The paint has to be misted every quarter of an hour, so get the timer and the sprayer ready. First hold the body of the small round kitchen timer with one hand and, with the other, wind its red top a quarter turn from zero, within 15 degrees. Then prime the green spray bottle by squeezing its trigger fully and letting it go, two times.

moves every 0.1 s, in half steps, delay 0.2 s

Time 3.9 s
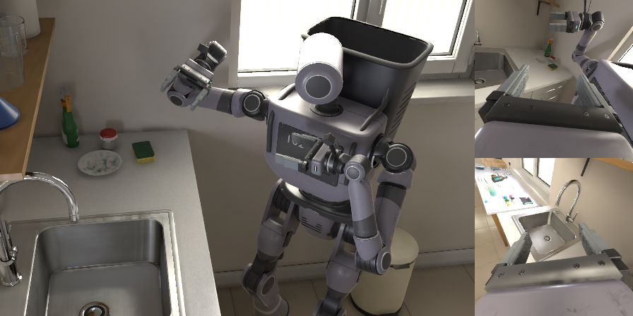C535 R463715628453529417415462536094e461756710 L542733596414507551550489586094e610798553

hold
R500494500 L500494500
R500480500e501480503 L500480500e498480499
R500464500e500464500 L500464500e500464500
R500456500e500456500 L500456500e500456500
R500458500e500456500 L500458500e500458500
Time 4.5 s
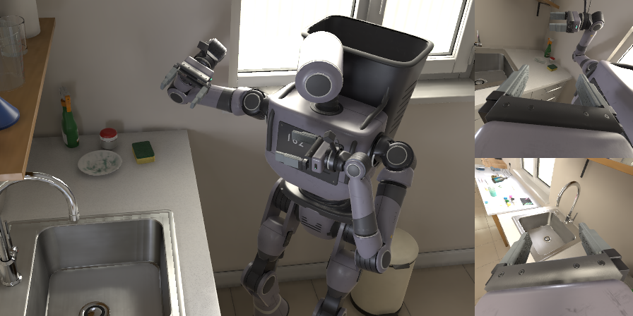C535 R463712628453529417415462536094e462753711 L542730595414507551550488586094e609796552

R500466500e498468493 L500466500e505466504
R500482500e498484493 L500482500e505480504
L500496500e503496503
hold
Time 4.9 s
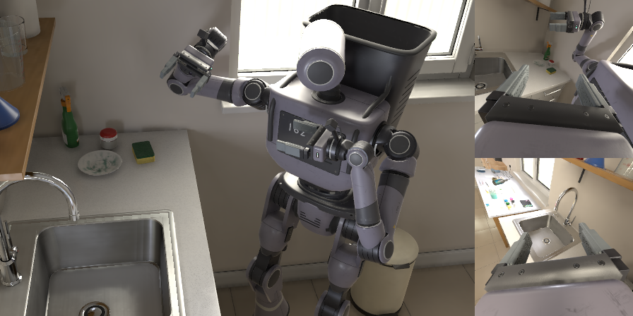C535 R463704629452529417415462536094e461744710 L542722596414507551550489586094e610786553

hold
R480504510499506497496
R454512522496510492500
R430522535494516487500
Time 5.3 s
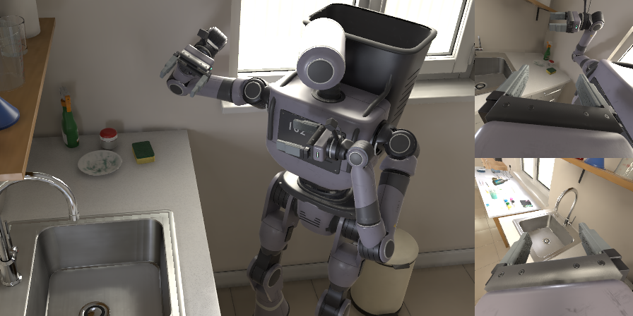C535 R463704629452529417415462536094e461744710 L542722596414507551550489586094e610786553

R415530542493520485500
R409534547493524483500
R411534547495524483500e520546505
R413538550497526484500e522536516
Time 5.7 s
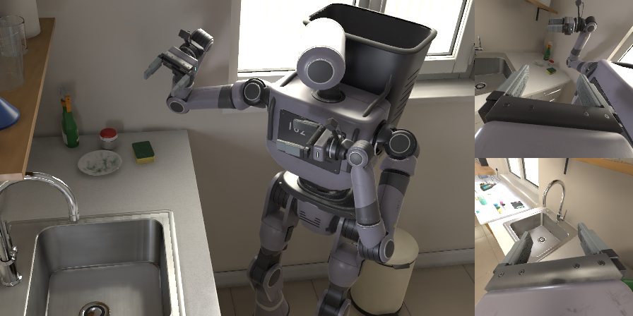C535 R447709637445530422417473548090e461758702 L542722596414507551550489586094e610786553

R415540555497526484500
R419544556497528484500
R423550556499530485500
R428556560501530485500
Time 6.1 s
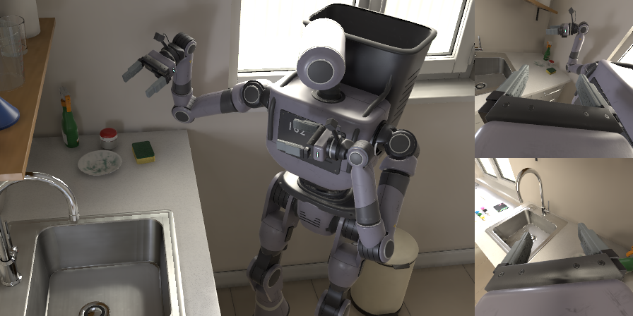C535 R426720650434536434426486566090e466770702 L542722595414507551550489586094e609786553

R436562562503532486500
R445568566505534487500
R455572569505534487500
R462574571505532485500e537526528
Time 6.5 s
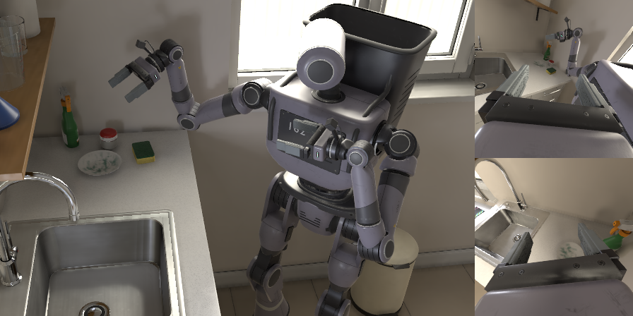C535 R412734663425545451442492581090e472777703 L542722596414507551550489586094e609786553

R468576572504530482500e538518537
R477576572503528480500e537512540
R483578572502528477500e533512533
R487578574502528475500e531508532
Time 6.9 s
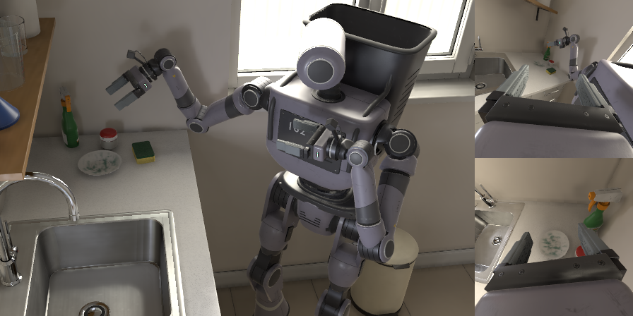C535 R405751679423557470461496592090e480782710 L542722596414507551550489586094e609786553

R489580568502526475500e531502532
R485586554503520473500
R502498501500500500500
hold
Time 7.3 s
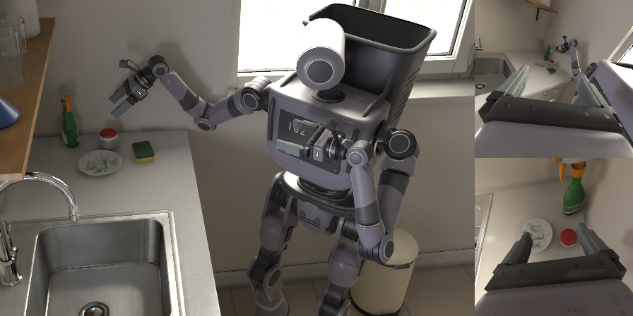C535 R402764691428567482475499597090e485783715 L541722595414507551550488586094e609786553

hold
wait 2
R500498494500500500504
R488498475499498502500
R470498451499494502500
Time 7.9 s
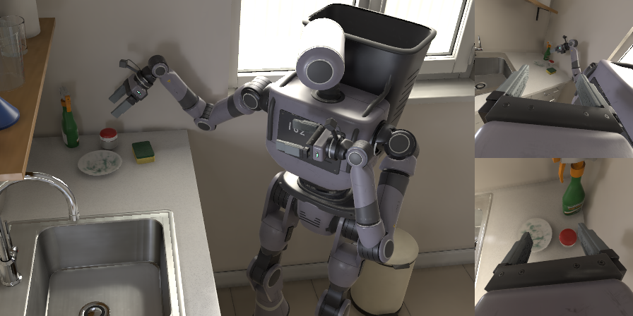C535 R402764691428567482476499597090e485783715 L542722595414507551550488586094e609786553

R453500428499492502500
R446500413499490502500
R442498405499490502500
R441498403497490501500
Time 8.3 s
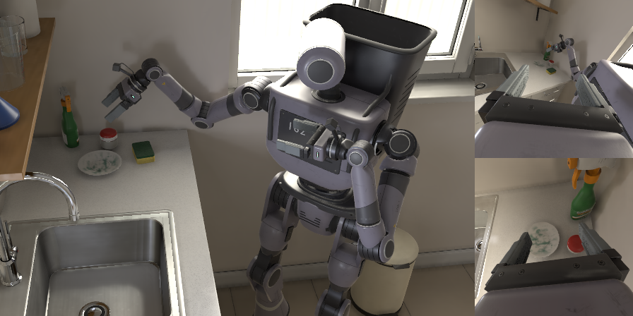C535 R395764679428566479472499596094e478778713 L542722596414507551550489586094e609786553

R439500402497490501500e451454470
R440500407497494503500
R442504429497510501500
R449508459498526499500
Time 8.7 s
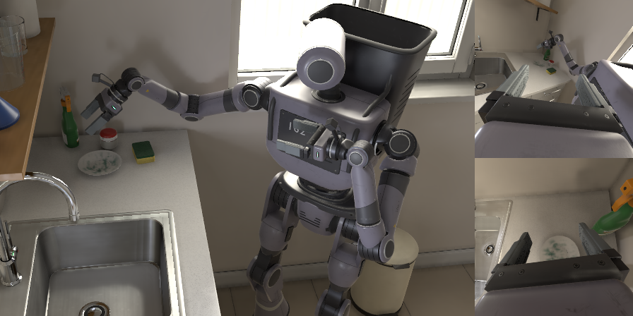C535 R381764658429566474465499594094e467767707 L542722596414507551550489586094e609786553

R463508491498534499500
R479508512499536497500
R489508524499538496500e489480490
R492510529499538497500e490468505
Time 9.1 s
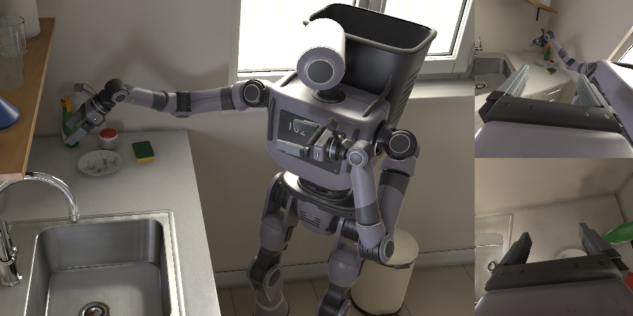C535 R372765651426566486481500598094e462763700 L542722595414507551550489586094e609786553

R496510535501538498500e492470506
R502512537499538496500e491474501
R506510538499538496500e492476499
R510510537499538496500e494476500
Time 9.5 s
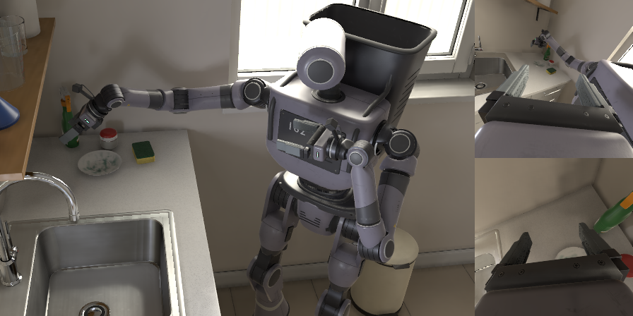C535 R370768659427567510514500599094e459756699 L542722596414507551550489586094e609786553

R512512538498538495500e496478501
R516512539498538495500e496480501
R520514541498538495500e497486501
R523514542499538497500e499488504
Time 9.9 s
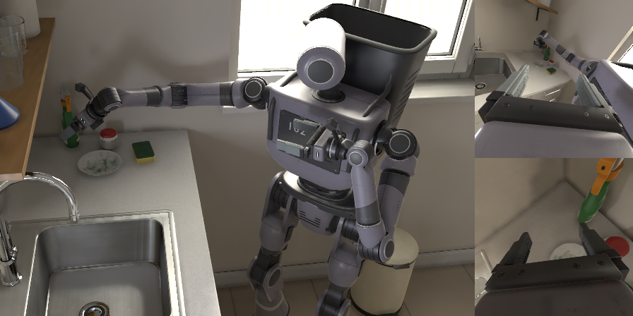C535 R372770666434570527539501592094e458752699 L542722596414507551550489586094e609786553

R525514543499538496500e500484506
R526514541498538495500e499484504
R528514540495538496500e499494502
R528516540495538496500e499494502
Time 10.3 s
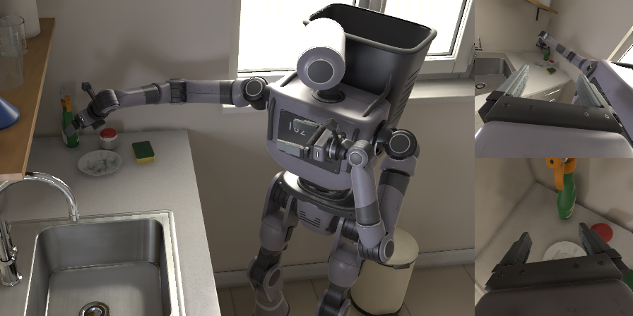C535 R377773676446572544564501577094e458749700 L542722596414507551550489586094e609786553

R529518538498538495500e499490502
R532518537497538497500
R532518537495538496500
R532518537495538496500
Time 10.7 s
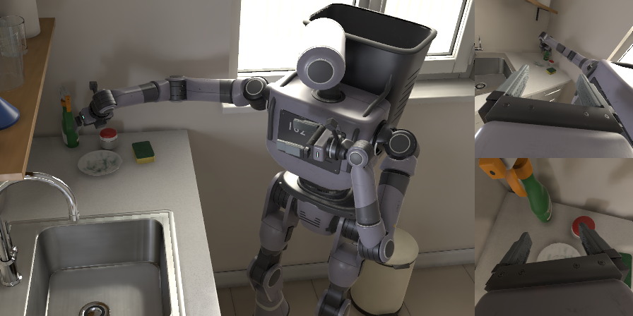C535 R384777685465575556585501552094e458747701 L542722596414507551550489586094e609786552

R533520533495538496500e502492507
R534520531497536497500e503492510
R527516524497530497500
R521514518496524499500
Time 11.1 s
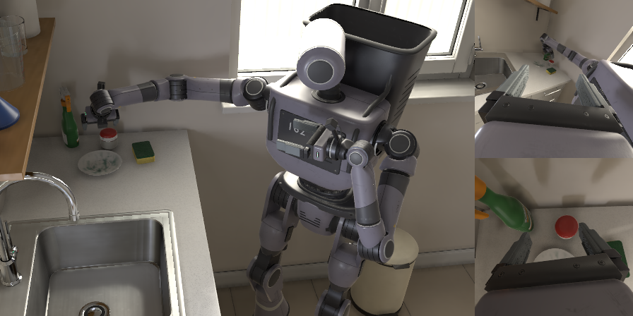C535 R391781692481577561596501529094e458746702 L542722595414507551550489586094e609786553

R511508510498512499500
hold
R500500500500500500500
hold
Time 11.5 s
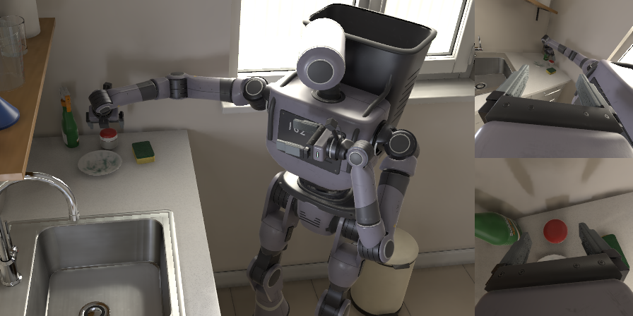C535 R395783697493579561599500512094e459746704 L542722596414507551550489586094e609786553

R499502502
R499516508
R499530515
R498540516
R498542516
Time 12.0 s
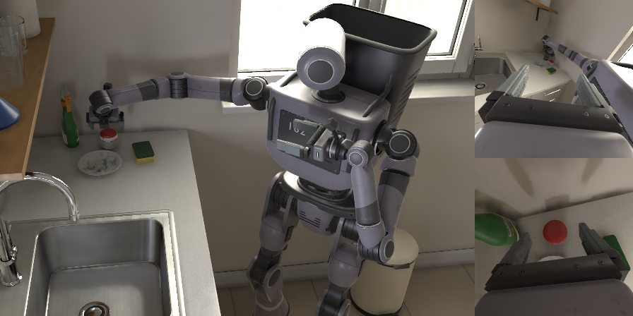C535 R395786698492579561599501512094e459746705 L542722595414507551550489586094e609786553

R500536513
R499526510
R498514506
hold
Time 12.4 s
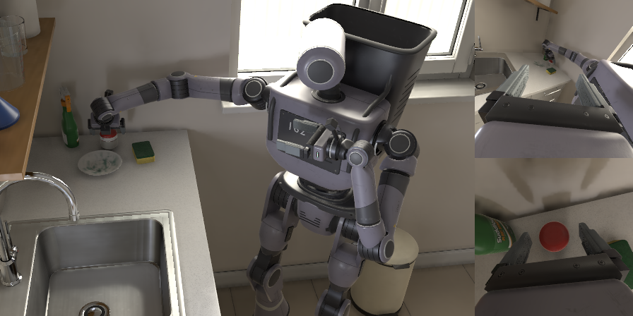C535 R395793701492579561599500512094e460747706 L542722596414507551550489586094e609786553

hold
hold
R500500500500500500460
R500500500500500500460
R500500500500500500460
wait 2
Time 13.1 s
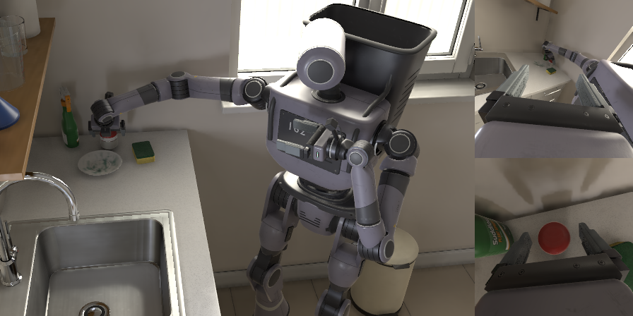C535 R395795702492579561599500512094e460747706 L542722596414507551550489586094e609786553

R500500500500500500460
R502500501500500500490
R500500500500500500490
R500488494500500500490 L492504499500498500500
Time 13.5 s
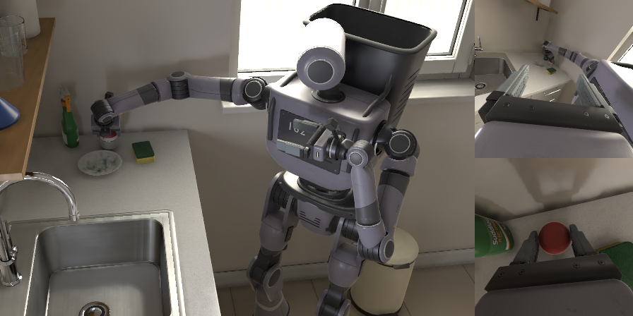C535 R395795702492579561599500512061e460747706 L542722596414507551550489586094e609786553

R503466484 L479510495498496499500
R505448474 L468516493498494499500
R507440467500496500500 L461518491498492499500
R508440460500494500500 L457520489499490497500
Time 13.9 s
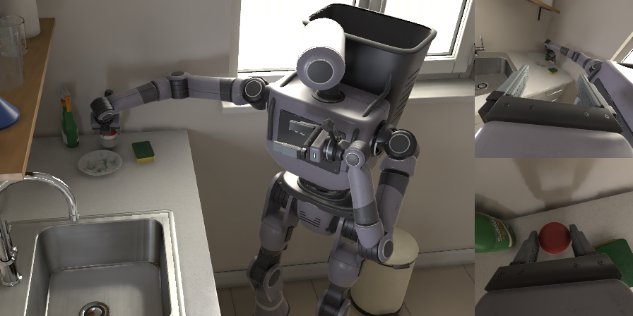C535 R395789698492579561599501512060e459746705 L538724595413507548547489587094e609787554

R512448449500486500500e491478488 L449524488497490497500
R518462432500474500500e494464498 L438530484497488497500
R522474425502466501500e496472499 L431534484497486497500
R523486423500464500500e496492492 L429534484497484497500
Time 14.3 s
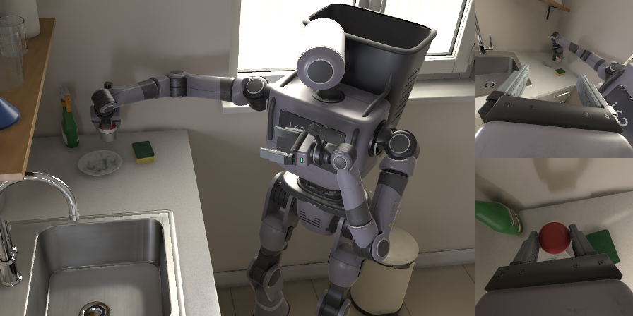C535 R398778687485579560597501524060e458742703 L526729592409510541540490591094e606788556

R523492423501464498500e496500488 L429536484494486498500
R522494425501464498500 L429536484496486499500
R523494423500462500500 L431538484496486499500
R523494423500462500500 L433540485496488499500
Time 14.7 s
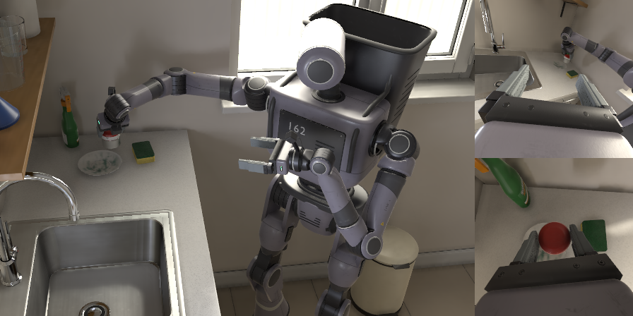C535 R402776672471578555589500546060e457741702 L512736589406513532531493595094e603789560

R527492423500464500500 L436544484497490501500
R529492423498464499500 L438548484497490501500
R533492425500464500500 L443550486497492503500
R537492426500464500500 L446554490498494506500
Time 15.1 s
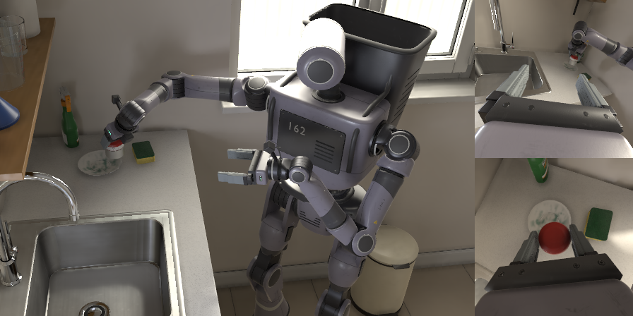C535 R409774652456579543569500572060e456742696 L496747585404514522522495597094e599792566

R541494425500464500500 L455558490499498508500
R543494426500462500500 L461564495499504510500
R545492427500464500500 L467568497500506511500
R550492424498464499500e495500466 L466568499500508511500
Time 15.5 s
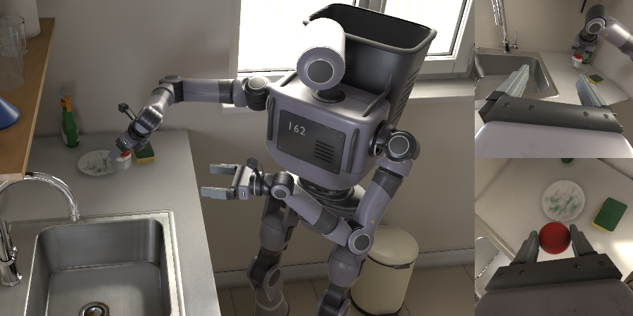C535 R416773638446579531550500587060e455743692 L486758583403510521521498598094e599794569

R554494426500462500500e494488468 L463562504500508511500
R557494427500462500500e495480466 L455554507500506511500
R559492428500464500500e496484465 L454540509
R563494429500464500500e497490461 L459522507
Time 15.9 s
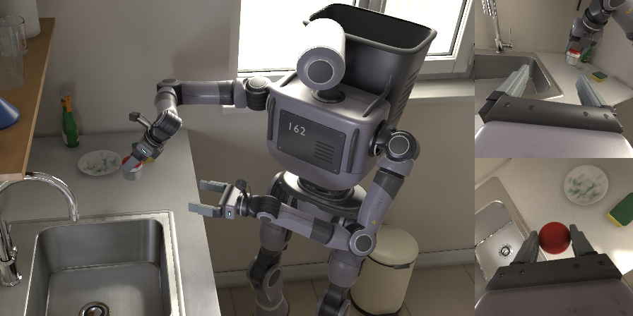C535 R429772619439578512520500598060e453742683 L477774584404501527527500596094e599792566

R566494428500464500500e498486459 L474510508
R566492428500464500500e499486455 L488504504
R566492428500464500500e500488451
R565494430500464500500 Le499502496
